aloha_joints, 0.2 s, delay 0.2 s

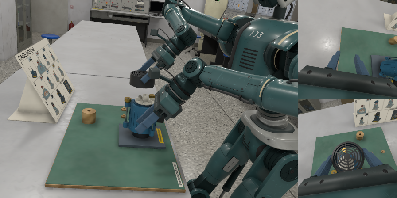R joints 107 26 -105 124 -124 81 100, 459 -46 254, 66 4 -75, 7 -100 1, 91. L joints 81 68 -89 127 -129 64 59, 481 248 197, 61 -8 -79, -14 -99 0, 44. Torso joints 428. Base. Camera 571 962 540, -13 -93 -35, -99 10 11
[1.422, 1.193, -1.558, 2.213, -2.252, 1.116, 1.034, 0.40, 1.860, 0.451, -1.825, 2.161, -2.156, 1.407, 1.746, 0.82, 0.428, 0.000, 0.000, 0.000]

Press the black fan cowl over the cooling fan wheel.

[1.422, 1.193, -1.558, 2.214, -2.253, 1.115, 1.034, 0.40, 1.761, 0.352, -1.873, 2.151, -2.271, 1.439, 1.860, 0.70, 0.428, 0.000, 0.000, 0.000]
